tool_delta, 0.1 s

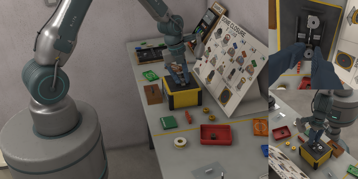R 139 689 1135, 20 98 0, 98 -20 0, 18. Camera 806, -6 53 84, 99 10 0

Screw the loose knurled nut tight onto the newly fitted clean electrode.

R497500500500492540482
